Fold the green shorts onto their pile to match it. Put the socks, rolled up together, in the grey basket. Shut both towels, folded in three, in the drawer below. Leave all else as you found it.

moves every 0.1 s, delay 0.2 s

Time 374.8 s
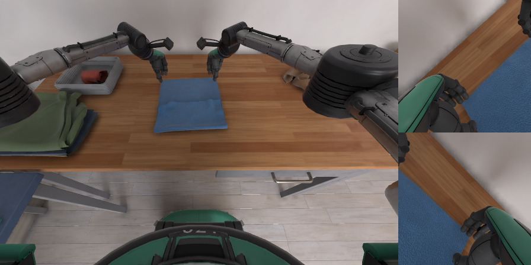C557 R513600396496600493472506596040t514519624i521574625m504574625r487575622l472576609e560538302 L460600391504600494487495401040t514480624i521426625m504426625r487425622l472423609e415538295 E500549

B505500500
B513500500
B518500500
B518500500
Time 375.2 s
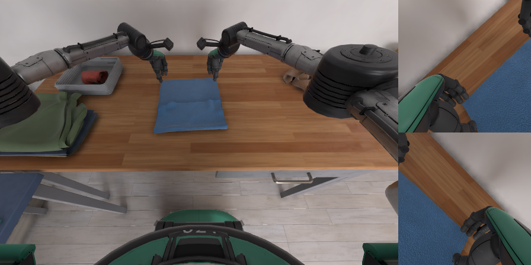C556 R513599397496600494472505596040t514519624i521574625m504574625r487575622l472576609e561538303 L460600391504600495487495401040t514480624i521426625m504426625r487425622l472423609e415538296 E500549

B514500500
hold
hold
hold
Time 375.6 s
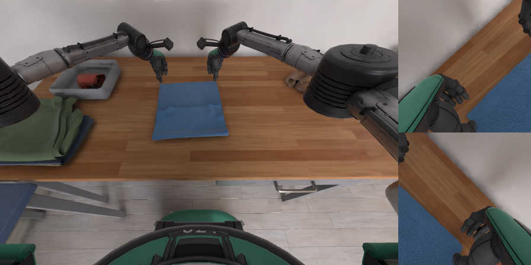C557 R513601396496600492472506596040t514519624i521574625m504574625r487575622l472576609e561538300 L460601390504600494487494401040t514480624i521426625m504426625r487425622l472423609e415538294 E500549

hold
hold
hold
hold
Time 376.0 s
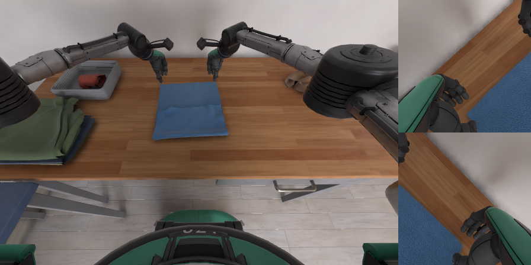C557 R513600396496600493472506596040t514519624i521574625m504574625r487575622l472576609e561538302 L460601391504600494487495401040t514480624i521426625m504426625r487425622l472423609e415538295 E500549

hold
R500501499 L500501499
R500504500501500500500 L501504500501500500500
R499507501 L501507500
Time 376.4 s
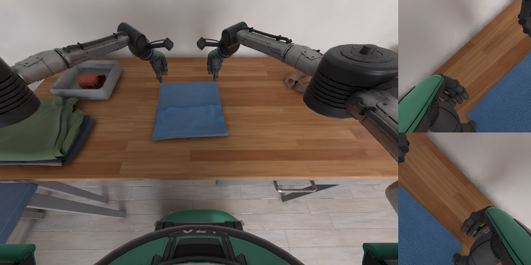C557 R513600396496600493472506596040t514519624i521574625m504574625r487575622l472576609e560538302 L460601391504600494487495401040t514480624i521426625m504426625r487425622l472423609e415538295 E500549

R499508501502500500500 L501509500502500500500
R498510500503500500500 L501511500502500501500
R499512500503500499500 L502512500502500501500
R498512501 L502511500502500500500
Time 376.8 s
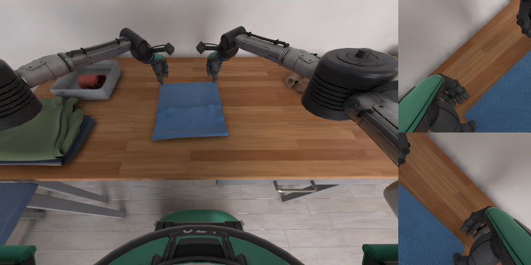C557 R512604397496600496473503596040t514519624i521574625m504574625r487575622l472576609e561540301 L460605391504600497487497401040t514480624i521426625m504426625r487425622l472423609e415540295 E500549

R498509501502500500500 L501510500502501500500
R499507501502500500500 L500507500
R500505500 L501504500501500500500
L501502499
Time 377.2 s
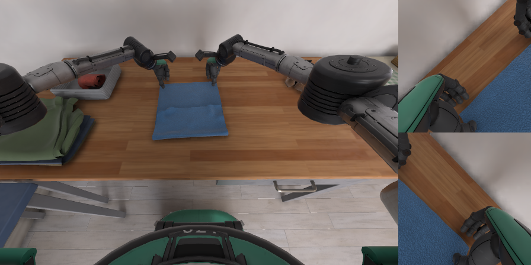C557 R512608397496600498472500596040t514519624i521574625m504574625r487575622l472576609e560542301 L461609391504600499486499401040t514480624i521426625m504426625r487425622l472423609e415541295 E500549

R500500500501500500500 L501501499
hold
hold
hold
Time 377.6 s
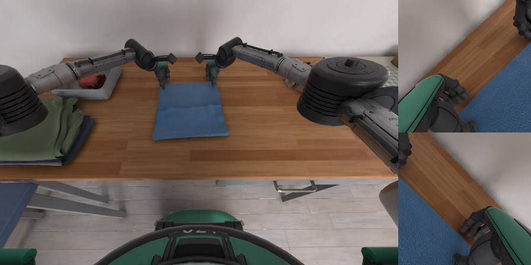C557 R512609397496600499472500596040t514519624i521574625m504574625r487575622l472576609e560543301 L461610391504600499486500401040t514480624i521426625m504426625r487425622l472423609e415542295 E500549

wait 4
L500500500
R501501500 L500501500
R500502500 L500502500
R500503499 L500503500
R500503499 L500503499
R500503500 L500502499
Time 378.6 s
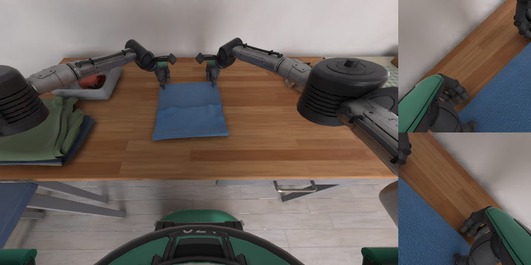C557 R512610397497600499472500596040t514519624i521574625m504574625r487575622l472576609e559543301 L461611391504600499486500401040t514480624i521426625m504426625r487425622l472423609e416543295 E500549

R500503500 L500502500
L500502500
Rt501500501 L500502500
R500503500 L500503501
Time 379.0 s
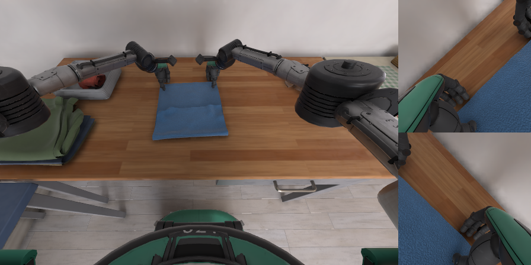C557 R512610397497600500472500596040t515519624i521574625m504574625r487575622l472576609e559544301 L461612391504600499486500401040t514480624i521426625m504426625r487425622l472423609e416543295 E500549

L500503501
L500503500
Lt501500501
R499504500t500499500
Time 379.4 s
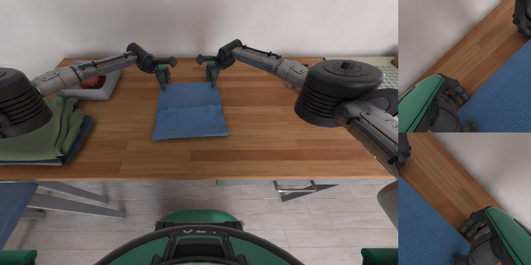C557 R512610398497600499472500596040t515520625i521574625m504574625r487575622l472576609e559544301 L461613391504600499486500401040t514481624i521426625m504426625r487425622l472423609e416544295 E500549

hold
hold
Lt502501500
Rt501499500
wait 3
Rt501501500r500496500l500496500 Lt501498500i499501500m500501500r500505500l500505500
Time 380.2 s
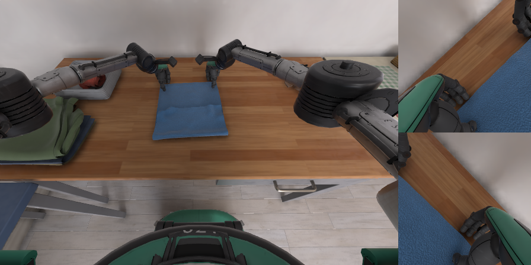C557 R512610398497600499472500596040t515520624i521574625m504574625r487575622l472576609e558544301 L461612391504600499486500401040t515480624i521426625m504426625r487425622l472423609e416544295 E500549

Rt501506499i500498500m500498499r500494500l500495500 Lt501491498i499504499m500503499r500506500l500506500
Rt500502500i500499500m500498500r500498500l500499500 L500504500t502484497i499508499m500504499
R500504500t501504500i500499500m500499500r500498500l500498500 Lt502483497i500508499m500504499r500503500
Rt501511499i500496500m500498500r500498500l500498500 Lm500504499r500502500l500502500
Rt501501500i500499500m500499500r500499500l500499500 Lt500497500m500503500r500504500l500504500
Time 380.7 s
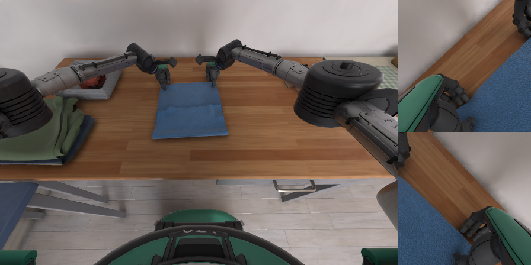C557 R512610398497600499472500596037t515521624i521573625m504573625r487571622l472573609e559544301 L461613391504600499486500401022t516468622i520433624m504429624r487431622l472429609e416544295 E500549

Rt501507499i500497500m500497500r500497500l500497500 Lt499502501m500503500r500504500l500505500
Rt500496500i500501500m500500501r500503500l500503500 Lt499505502i500500501r500504500
Rt500496501m500501500 L499503501t499505502i500499501
Lt499505502m500501501r500502500l500502500
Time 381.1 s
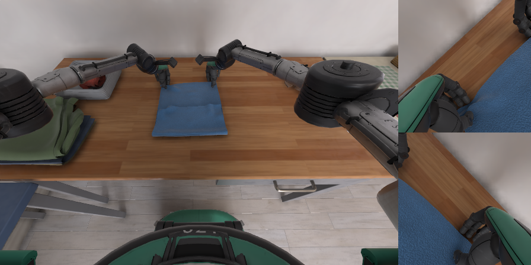C557 R512611397497600499472500596031t515525624i521570625m504571625r487569622l472571609e559544301 L462613391504600499486500401017t516465622i521435624m504433624r487435622l472434609e416544295 E500549

Rt500496501 L499504500r500502500
Rt500495501 Lt499505501l500502500
Rt500499500r500496500l500496500 L499504499500500501500l500501500
Rt500507499i500497500m500498500r500495500l500495500 Lt499507501i500499500m500499500r500497500l500497500
Rt501514497i500493499m500496499 Lt499508502i500497500m500498500r500493500l500493500
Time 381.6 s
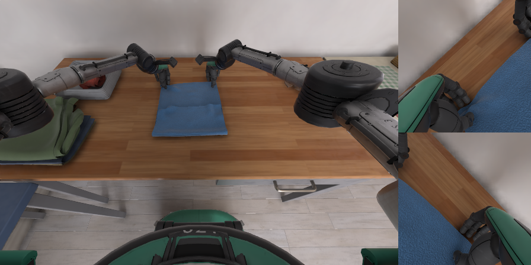C557 R512610398496600500472499596034t515524624i521572625m504572625r487572622l472574609e558544301 L462613391504600500486500401018t516466623i521434625m504433625r487438622l472436609e417544295 E500549

Rt502519495i500491498m500495499 Lt499509502m500498500r500493500l500493500
Rt502515496i500493498m500496499r500498500l501498500 Lt499509502
Rt500505499i500497500m500497500r500497500l501497500 Lt499510502
R500502500t499497502i500501501l500496500 Lt499510502
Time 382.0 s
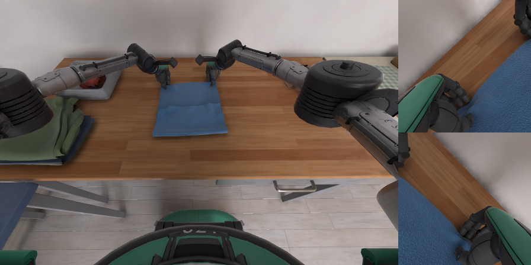C557 R512611397497600499472500596014t516537621i521564624m504568624r487567622l472569609e559544301 L462613391503600500486500401023t515469623i521431625m504431625r487431622l472430609e416544295 E500549

R500502500t499494503r500497500 Lt500511502
R500503500t499493503r500497500l500497500 L499504499t500510501
Ri500501501 Lt500510501
R500504500t499493503m500500501l500498500 L499504500
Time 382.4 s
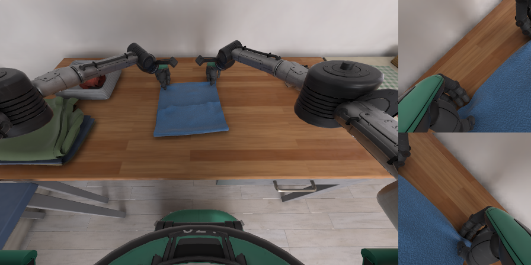C557 R512611398496600500472499596011t516539621i521564624m504566624r487564622l472565609e559544301 L462613391503600500486500401028t515474624i521431625m504431626r487431622l472429609e416544295 E500549

Rr500499500
Rt499492502i500501500 Lt500501500m500501500r500504500l500504500
Rt499491502r500502500l500503500 L499504499t501490498i500504499m500503499r500506500l500505500
Rt499489502i500502500m500501500r500505500l500505500 Lt502481495i500508498m500505498
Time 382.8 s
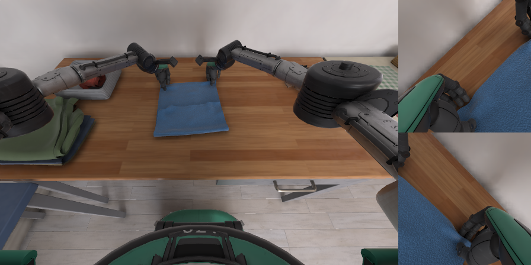C557 R512611398496600500472499596012t516538622i521565625m504566625r487562622l472563609e558544301 L462612391503600500486500401032t515478624i521431625m504431626r487431622l472429609e417544295 E500549

Rr500506500l500506500 Lt502476493i500511497m500506498
R500504499t499493502i500498500m500498500r500501500l500501500 Lt503474491i500513497m500507498l501502500
Rt500498501i500498500m500499500r500495500l500495500 Lm500506498r500502500l501503500
R501504499t500502500i500497499m500498499 L500502501t501487496m500506499r500503500l500503500
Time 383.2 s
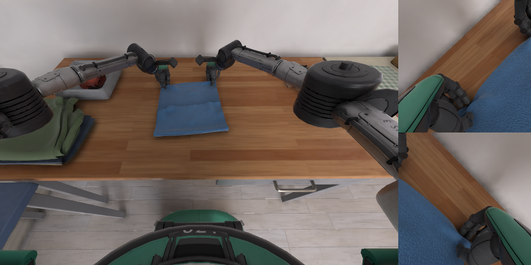C557 R512611398496600500472499596017t515535623i521567625m504567625r487567622l472568609e559544301 L461613391503600499486500401008t516460620i521439623m504436624r487436622l472434610e416544295 E500549

Rt501505499i500496499m500498499 Lt500491497i499507498r500504500l500504500
Rt500503500i500497500 L500503500t500495499i499505499r500504500l500504500
Rt500501500i500499500 Lt499499501i500504500m500504500
Rt500506499i500497499m500498500r500499500l500499500 Lt500499500r500502500
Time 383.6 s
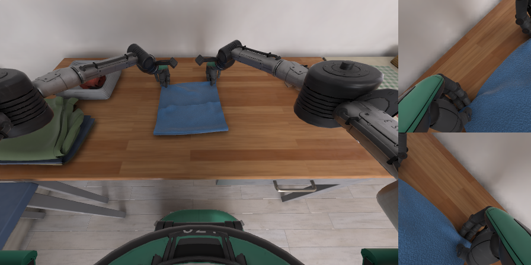C557 R512611398497600500472499596011t516537622i521562624m504564624r487561622l472563609e559544301 L461613391503600500486500401004t517458620i521440624m504438624r487440622l472438610e416544295 E500549

Rt501510497i500494498m500496499r500498500 Lr500502500l500502500
Rt502517493i500491497m500495498l500499500 L500505500t500493497i500508497m501506498r500502500l500502500
Rt502518492i499490497m500494498l500498500 Lt500492497
Rt503521490i499488496m500493498r500499500 L500504500t501484493i499512496m501508497
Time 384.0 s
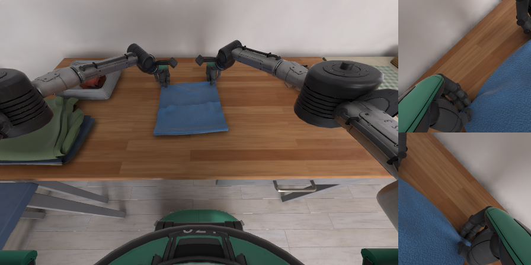C557 R512611397497600500472499596004t516541622i521560624m504561624r487560622l472562609e559544301 L461613391503600500486501401005t517459621i521440625m503439625r487443622l472441610e416544295 E500549

Rt503522489i499487495 Lt502478490i499515494m500509496
R500504500t503523489i500486495m501493498r500498500l501499500
Rl501498500 Lt502478489i499515494m500509496r500501500l500501500
Rt503522489m501492497r500498500 Lt502479490m501509497r500502500
Rt502520490i499487495m500492497l500498500 L499504500t502480491i500514495l500502500
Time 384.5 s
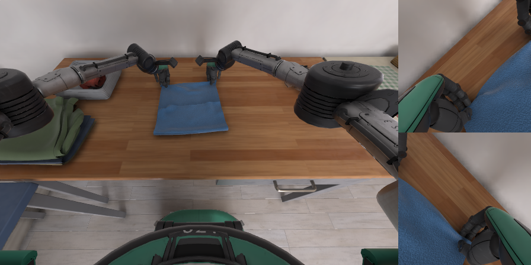C557 R512611397497600500472499596002t516543621i521559624m504560624r487558622l472560609e559544301 L461613392503600500486501401002t517458621i521441624m503441624r487444622l472442609e417544295 E500549

Rt503523489i499485495m500491497 Lt502478489i500516494m501509497
Rt503523488 L500504500t502477489i500517494r500501500
Rt503524488i499484494r500499500 Lm500510496l500501500
Rt503525487m500490496r500498500l500499500 Lt502476488r500501500
Li499518493m501511496r500502500l500501500
L500503500t502476488l500501500
hold
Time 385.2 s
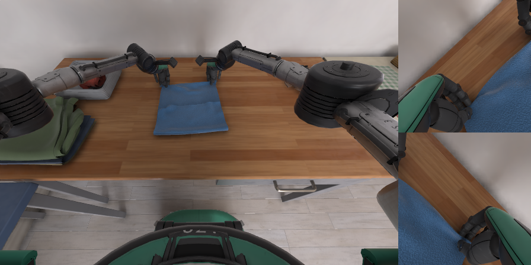C557 R512611398496600500472499596001t516543622i521559625m504560625r487555622l472557609e559544301 L461613392503600500486501401000t518457622i522441625m504442625r487447622l472445609e416544295 E500549

Ri499483493 Lt501475487l500501500
Li497518492m500511495r500501500l500501500
hold
hold
L500504500
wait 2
R500502499 L499502499
R500499498 L499499498500500500500
R500495497 L500495496501500499500
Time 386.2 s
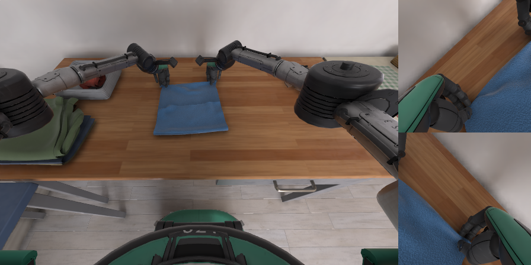C557 R512611397496600500472499596001t516543622i522559625m504560625r487554622l472557609e559544301 L461613391503600500486501401000t517457622i520441625m503443626r487449622l472446609e416544295 E500549

R500490496501500501500 L501491495
R501485495 L500486494501500499500l500501500
R501484494501500501500 L500483494
R500484493501500501500 L500483493501500499500
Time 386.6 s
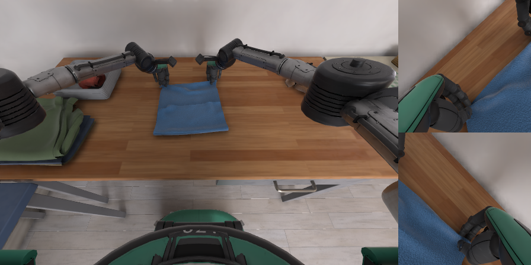C557 R512609396496600500472499596001t516543622i522559625m504560625r487554622l472557609e563542301 L461610390504600501486501401000t517457622i520442625m503443625r487449622l472446609e414543293 E500549

R500484494501500501500 L501484493501500499500
R501486494 L500486494501499499500i500519492
R501487495500500501500 L500488495501500499500
R500490496 L500491496
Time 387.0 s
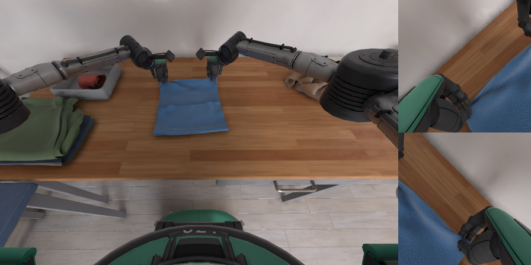C557 R512602394495600502472496596001t516543622i522559625m504560625r487554622l472557609e569539300 L461603387505600503486504401000t517457622i520441625m503443625r487449622l472447609e409540292 E500549

R500493497501500501500 L501493497i497519493
L501496499500500500500t501476488r500501500
L500499500m501507497
R500500500 Lt502476488i497519492l500501500
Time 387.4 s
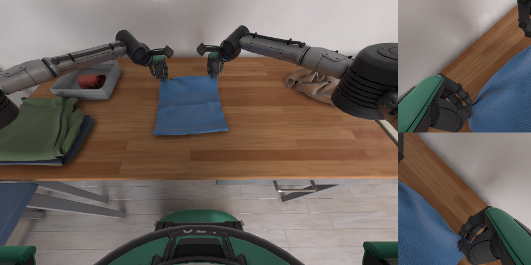C557 R512598392494600503472495596001t516543622i522559625m504560625r487554622l472557609e573537300 L462599386506600504486505401000t518455621i524442625m503447624r487449622l472447609e406539291 E500549

Lt502475487i497520491m501508496r500501500
hold
Lm502509496
Li500521491
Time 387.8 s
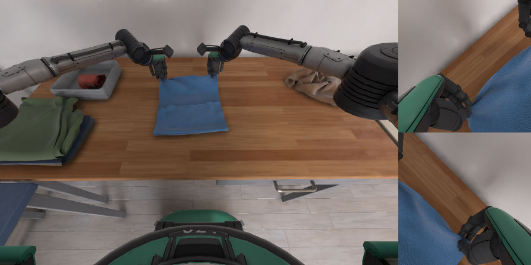C557 R512597392493600503472495596001t516543622i522559625m504560625r487554622l472557609e573537300 L462599386506600504486505401000t516455622i520441626m503447624r487450622l472448609e406539291 E500549

Ll500501500
Lr500501500
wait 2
R500497498 L501498497
R500495495 L501495495501500500500
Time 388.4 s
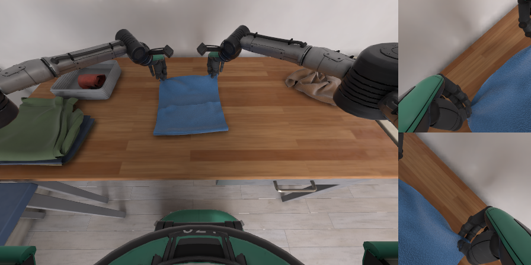C557 R512598392493600503472495596001t516543622i522559625m504560625r487554622l472557609e573537300 L462599386506600504486505401000t516455622i520442626m504447624r487451622l472449609e406539291 E500549

R501492492 L500491492
R501490489501500500500e513490497 L501489489501500500500
R501488486 L501488486e489492493
R501487484501500500500 L501487484501500500500e487491491
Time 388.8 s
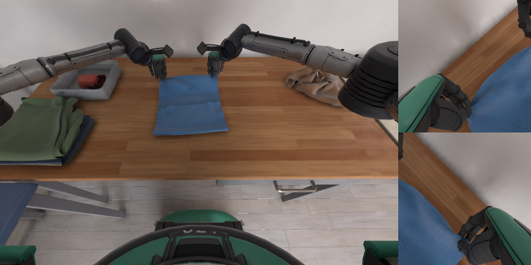C557 R512596390493600503472495596001t516543622i522559625m504560625r487554622l472557609e576535299 L462597384506600505486506401000t516455622i520442626m504447624r487451622l472449609e405538289 E500549

R501488483 L501488483501500499500
R501490483501500501500 L502491482501500499500
R501491483501500501500 L501491482502500500500
R501493482502500500500 L501492482502500500500
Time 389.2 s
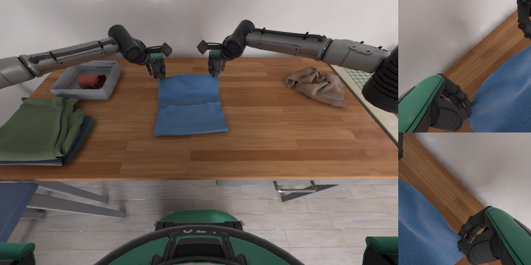C557 R513590383493600506472493596001t516543622i522559625m504560625r487554622l472557609e584531297 L462592376507600507486508401000t517455622i520442626m504447624r487451622l472449609e398535285 E500549

R501494481503500501500 L502494481502500500500
R501494480503499501500 L502495480503500499500
R502495479503499501500 L501496479504500499500
R502495479503500501500 L501496479504500500500
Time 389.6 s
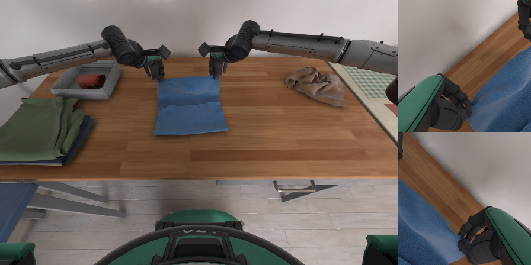C557 R513587375492599510473489595001t516543622i522559625m504560625r487554622l472557609e591530293 L463589368507599511486512402000t517455622i520442626m504447625r487451622l472449609e393535280 E500549

R501496479503500501500 L502497479503500500500
R501497479504500501500e513498491 L502497479503500499500
R501499479504500501500 L501499480504500499500
R501499480503500501500 L501500480504500499500e491499489
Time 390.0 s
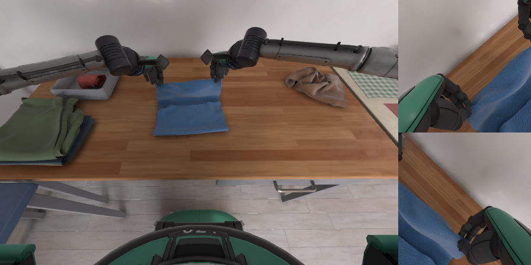C557 R514586367491599514472484595001t516543622i522559625m504560625r487554622l472557609e596530290 L464587361507598516487517402000t517455622i520442626m504447625r487451622l472449609e389535276 E500549

R501502480503500501500 L501502480504500500500
R501504480504500501500 L502504481504500500500
R502507480505500502500 L502508481504500499500
R502510481504500502500 L501511481504500499500
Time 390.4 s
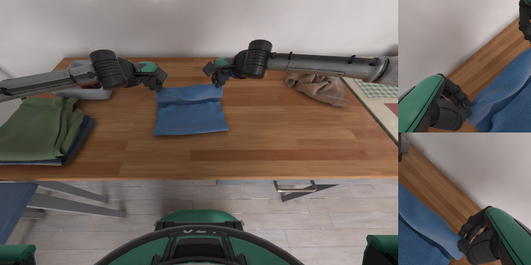C557 R515585359489597520473478594001t516543622i522559625m504560625r487554622l472557609e602530286 L464587352508597522487523404000t517455622i520442626m504447625r487451622l472449609e385535271 E500549

R501512482504500501500 L501513481504500500500
R501513482504500501500 L501513482505500500500
R501514483504500501500e507508492 L501513483505501499500
R501514484504499501500 L501514484504501499500
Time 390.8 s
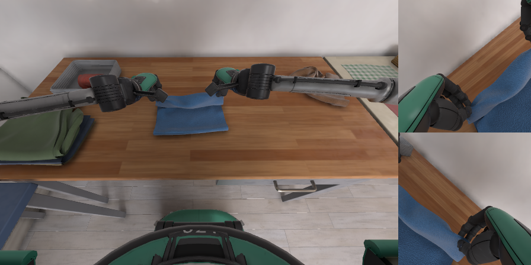C557 R515590350487595527474470592001t516544622i522559625m504560625r487554622l472557609e607536281 L465591344509595529487530406000t517455622i520442626m504447625r487451622l472449609e382539266 E500549

R501514485504499501500 L501514485503500500500
R501515485503500501500 L501515486503500500500
R501516487503500500500i498483493l500499500 L501516487503500500500
R501516488502500500500 L501517488503500500500
